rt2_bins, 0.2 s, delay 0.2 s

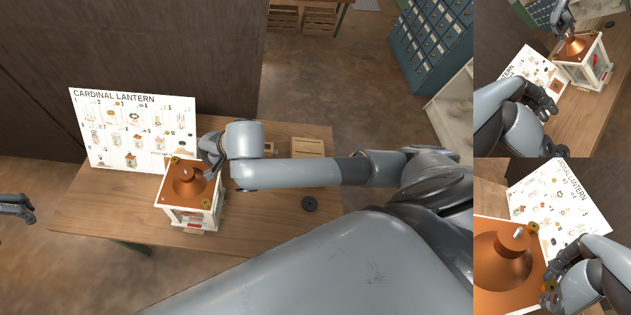R 432 -90 1067, -1 1 -100, 95 31 -1, 15, tips 17 30 123, 25 60 124, 6 63 124, -13 42 57. L 384 330 1168, 0 1 -100, -50 87 1, 45, tips 17 -16 123, 26 -77 125, 6 -77 125, -13 -40 66. Base. Head -23 57. Camera 113 -27 1594, 50 -21 -84, -39 -92 0

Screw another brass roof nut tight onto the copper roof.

0 128 128 128 128 127 95 254 128 128 128 128 128 128 128 128 128 128 128 128 128 128 128 128 128 128 137 128 128 128 128 128 128 128 128 128 128 128 128 128 128 128 128 128
